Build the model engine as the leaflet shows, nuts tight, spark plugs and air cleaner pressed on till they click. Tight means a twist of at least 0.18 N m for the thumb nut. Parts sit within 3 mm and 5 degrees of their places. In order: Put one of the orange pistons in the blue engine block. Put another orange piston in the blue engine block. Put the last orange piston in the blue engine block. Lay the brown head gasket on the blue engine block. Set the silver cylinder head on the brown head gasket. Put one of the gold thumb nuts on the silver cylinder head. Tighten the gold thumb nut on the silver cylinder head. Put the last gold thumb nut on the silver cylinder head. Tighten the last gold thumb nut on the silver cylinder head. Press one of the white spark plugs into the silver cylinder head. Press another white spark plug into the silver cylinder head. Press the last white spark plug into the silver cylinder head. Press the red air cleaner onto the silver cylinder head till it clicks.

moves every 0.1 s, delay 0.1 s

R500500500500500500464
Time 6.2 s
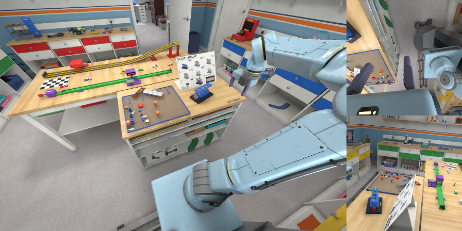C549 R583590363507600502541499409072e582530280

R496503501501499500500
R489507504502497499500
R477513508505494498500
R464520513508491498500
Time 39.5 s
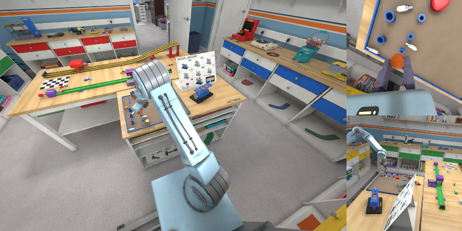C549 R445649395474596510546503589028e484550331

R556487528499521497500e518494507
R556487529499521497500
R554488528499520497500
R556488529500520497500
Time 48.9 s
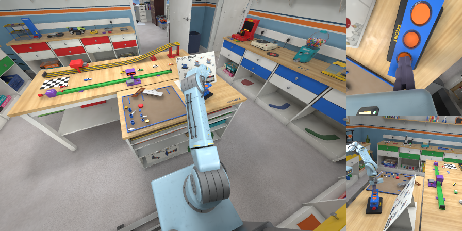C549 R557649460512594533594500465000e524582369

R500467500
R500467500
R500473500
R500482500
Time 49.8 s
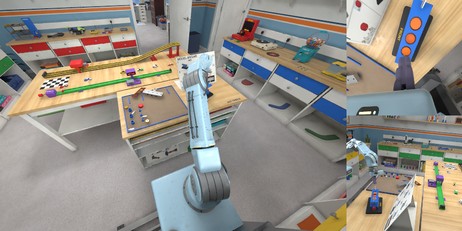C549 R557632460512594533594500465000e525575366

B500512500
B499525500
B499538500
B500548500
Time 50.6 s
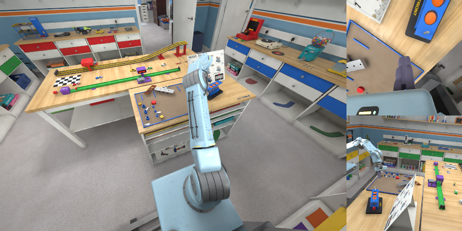C549 R557632460512594533594500465000e525576367

B499552500
B499543500
B499533500
B500519500
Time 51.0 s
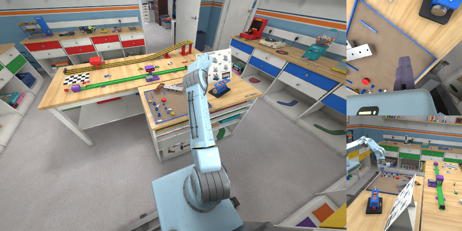C549 R557632460512594533594500465000e527575367

B500507500
hold
hold
hold
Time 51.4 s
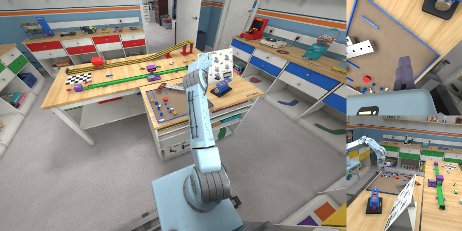C549 R557632460512594533594500465000e525576366

hold
R499500500500500500540
R493502501501499500540
R484505503503498500540
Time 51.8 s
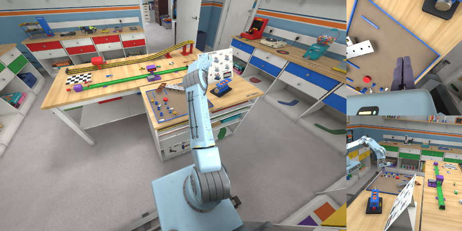C549 R557632460512594533594500465006e525576366

R469509506505496500540
R457513508507494500540
R449515509509493500532
R446516510510493500500
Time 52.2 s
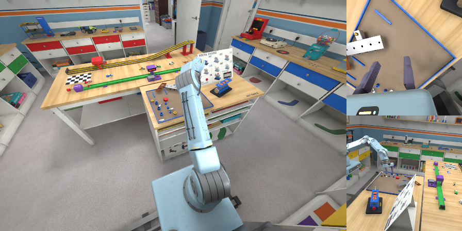C549 R542637462509590542596503472062e517575365

R442517510511492500500
R443517510510492500500
R444516510510493499500
R444517510511493499500
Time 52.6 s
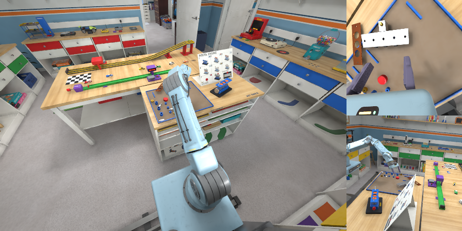C549 R517644467504583556598506484072e503576362

R442516510511493499500
R443516510511493499500
R443516510511494498500
R444516509511494498500
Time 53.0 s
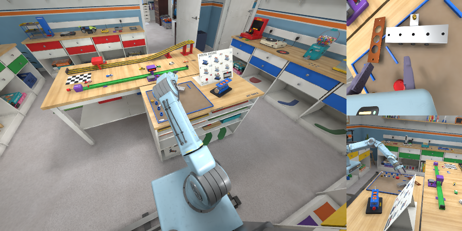C549 R492651471499572569600506495072e491583360

R443516509511494498500
R445516510511494498500
R447515509510494498500
R453513508509495498500
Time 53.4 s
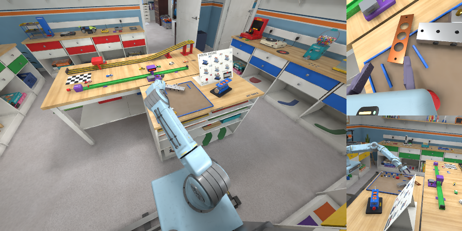C549 R468658475495560579600503504072e480597359

R465510506507497498500
R478507504505498499500
R490503502
hold
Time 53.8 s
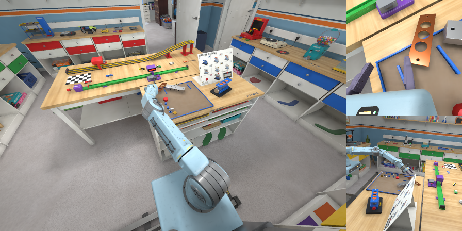C549 R455662477492553584600500509072e473612357

hold
hold
hold
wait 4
R504500500499503499489
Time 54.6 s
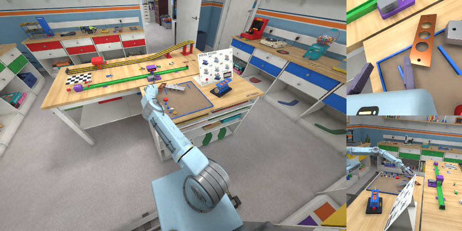C549 R454662477492553585600500509072e473613357

R509501500499506498500
R515502500499510497500
R521501500499515495500
R523501500500517494500
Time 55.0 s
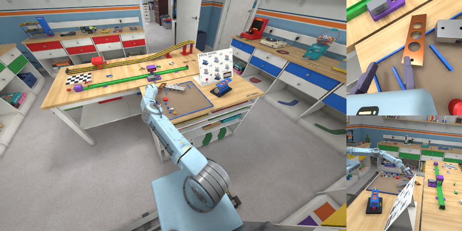C549 R460662477504554584600497497061e472617356

R522501499502518495500
R518501500502514496500
R512501500502509497500
R507500500
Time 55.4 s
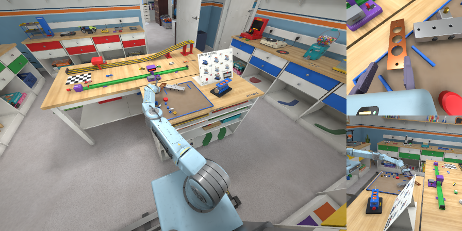C549 R468662477527552581596490475061e473627357

hold
hold
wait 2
R500501501499501500500
R500504502
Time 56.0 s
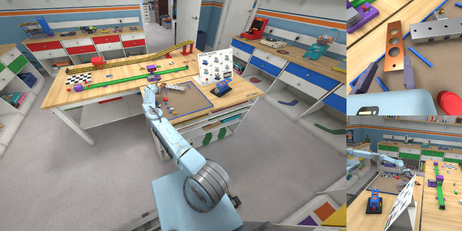C549 R469662477529551581596489472061e474628357

R501507503
R500509502
R501510501
R500508500
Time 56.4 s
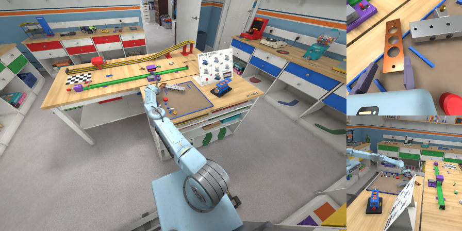C549 R469665478530552580595489472061e478630360

R499506500
hold
hold
hold
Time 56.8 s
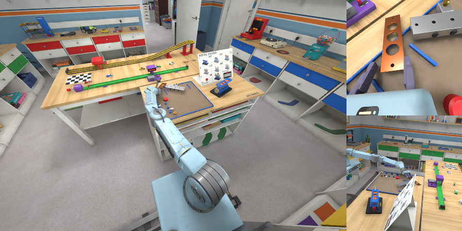C549 R469668478530551580595489472061e479631360

R500500500500500501460
R500500500500500501460
R500500500500500500460
R500500500500500500490
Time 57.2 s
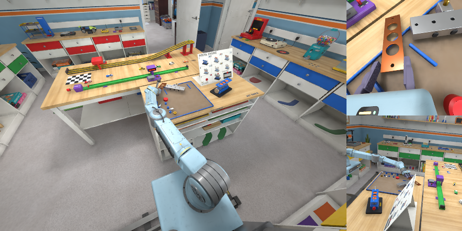C549 R469668478529552580595490472052e478631360

R500500500500500500490
R500500500500500500490
hold
hold
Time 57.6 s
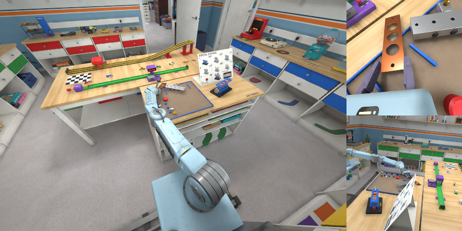C549 R469668478529552580595490472051e478631360

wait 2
R500495500
R500488500
R501478495
R503471490
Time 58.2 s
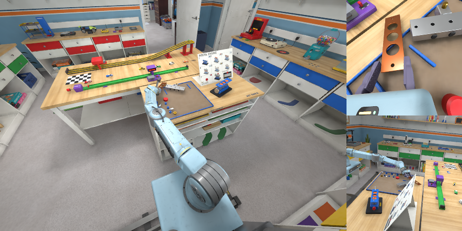C549 R469665478529552580595490472051e478630360

R505472482e466470476
R508477477
R508480474
R510478470
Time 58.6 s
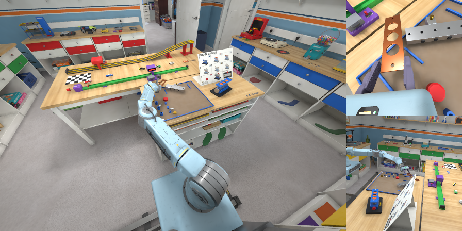C549 R471654471529552581596490472051e464617350

R512476464
R513474459
R515473456
R515474456
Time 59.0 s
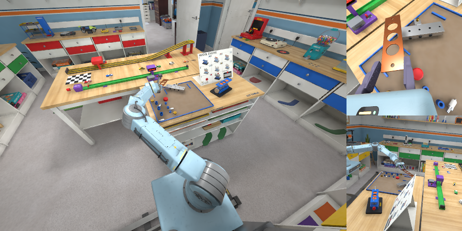C549 R476643456529552581596490472051e454599336

R511481466
R507488479
R504494492
hold
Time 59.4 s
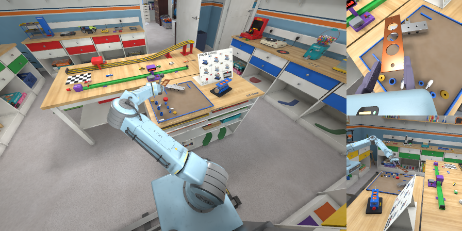C549 R481635441529552580595490472051e452582324

hold
hold
hold
hold
B500496500
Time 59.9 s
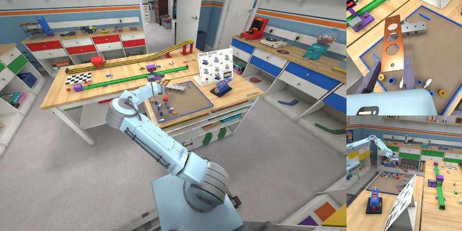C549 R482635440529552580595490472051e452582324

B500488500
B501477500
B501466500
B500456501
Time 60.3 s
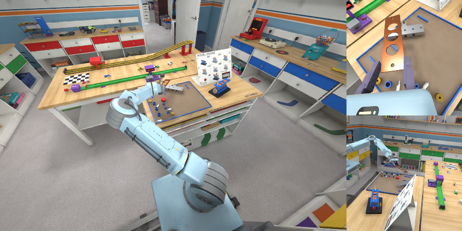C549 R482635440529552580595490472051e451582323

B501448501
B502443501
B501438501
B501437501
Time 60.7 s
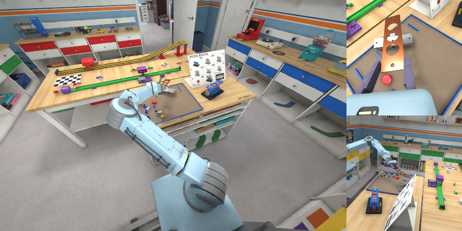C549 R482635440529552580595490472051e449582323

B501439501
B501441500
B501447500
B501452501
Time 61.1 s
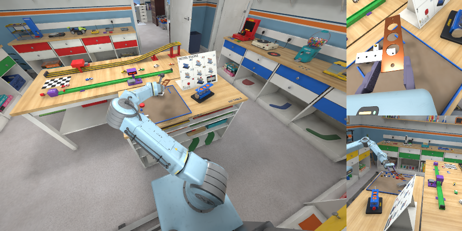C549 R482634440529552580595490472051e449582323

B501461501
B500474500
hold
hold
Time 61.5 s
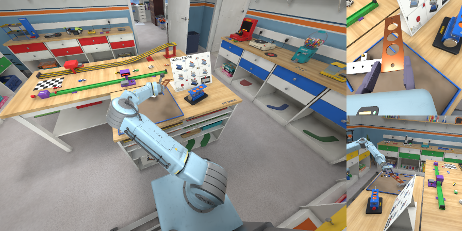C549 R481635440529552580595490472051e451582324

hold
hold
hold
R501500500
R508497500500502500500
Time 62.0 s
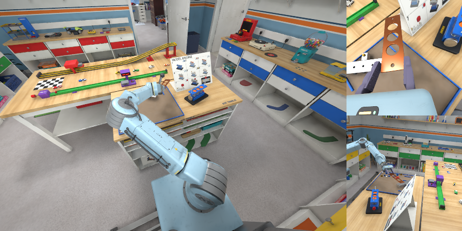C549 R482635440529552580595490472051e452582324

R519494501500506501500
R535492502501511501500
R549491503501514501500
R559494503502517501500
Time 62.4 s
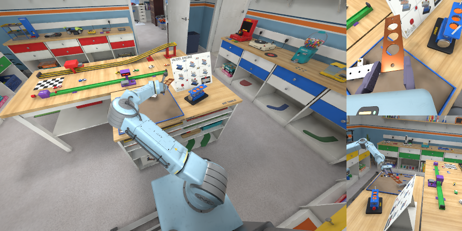C549 R487633441534552579594491466051e452584326

R564497503503519501500
R563503502505518500500
R564507502506518499500e511529526
R559512502506516498500
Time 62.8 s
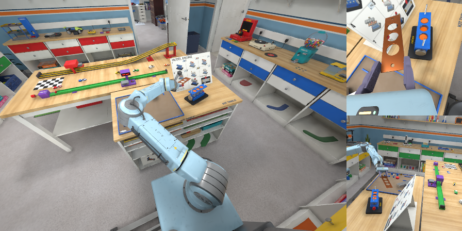C549 R517631442555549568580495440051e455593335

R553514503506514498500
R537512502505510499500
R524509501504507499500
R510505500
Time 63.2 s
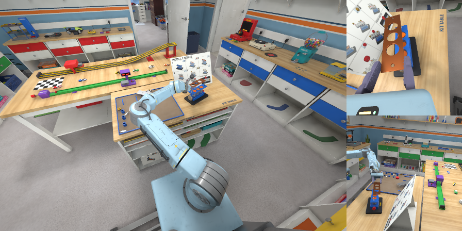C549 R539636443569543559565499424051e461606345

hold
hold
R500500500
hold
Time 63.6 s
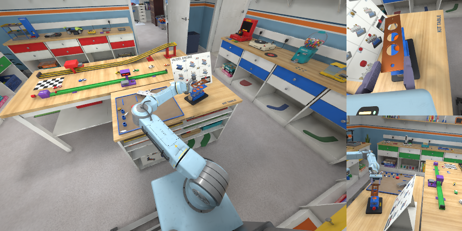C549 R542638444571541558563500422051e462609347

R501501500
R501503499
R501503499
R500502499
R500502500
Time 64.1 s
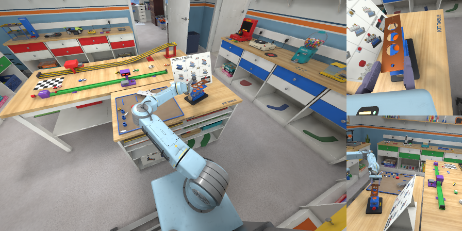C549 R542638443571541558563500422051e462609347

R500501500
hold
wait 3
R499500500
hold
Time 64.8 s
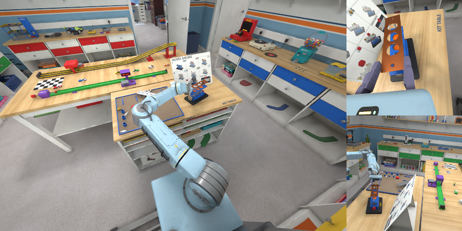C549 R542639443571541558563500422051e462609347

R499500500
hold
hold
R501500500501500501500
hold
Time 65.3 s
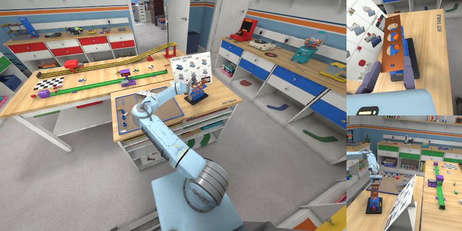C549 R542639443571541558563500422051e461610347

hold
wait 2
R500501500
R500503500
R500505500
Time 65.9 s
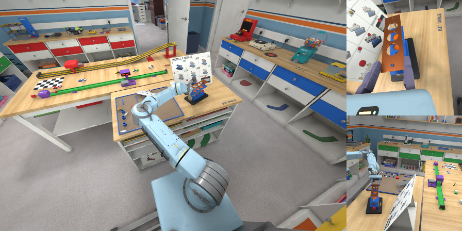C549 R542639443570541558563502422051e462609347

R500505500500501499500
R500505500
R500506500
R500500500
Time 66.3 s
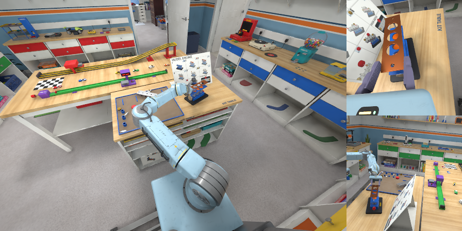C549 R542640443571540558562502422051e461612347

hold
hold
hold
hold
